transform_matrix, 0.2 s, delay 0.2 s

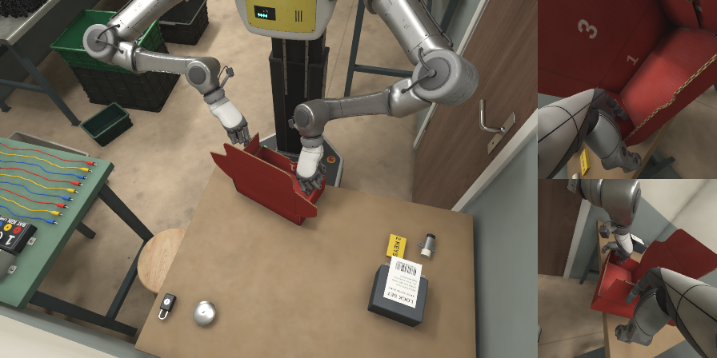R 427 -61 984, 2 3 -100, 58 82 3, 28, tips 14 20 134, 16 81 135, 7 47 80, -11 44 71. L 478 202 897, -9 40 -91, -96 21 19, 44, tips 12 -10 134, 16 -92 136, 7 -47 81, -10 -43 71. Base. Camera 1036 279 1808, -49 -21 -84, -28 96 -7
right matrix: -0.817 0.577 0.018 0.427 0.577 0.816 0.027 -0.061 0.001 0.033 -0.999 0.984; gripper: 0.028; thumb: 0.014 0.020 0.134; index: 0.016 0.081 0.135; middle: 0.007 0.047 0.080; ring: -0.011 0.044 0.071
left matrix: -0.269 -0.959 -0.090 0.478 -0.893 0.214 0.396 0.202 -0.360 0.187 -0.914 0.897; gripper: 0.044; thumb: 0.012 -0.010 0.134; index: 0.016 -0.092 0.136; middle: 0.007 -0.047 0.081; ring: -0.010 -0.043 0.071
base: 0.000 0.000 0.000

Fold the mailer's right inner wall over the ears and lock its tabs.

right matrix: -0.818 0.576 -0.002 0.449 0.576 0.818 0.000 -0.021 0.002 -0.001 -1.000 0.978; thumb: 0.013 0.019 0.134; index: 0.015 0.081 0.136
left matrix: -0.290 -0.946 -0.143 0.476 -0.893 0.214 0.395 0.206 -0.343 0.242 -0.907 0.883; gripper: 0.043; index: 0.015 -0.091 0.135; middle: 0.007 -0.047 0.080; ring: -0.012 -0.046 0.076
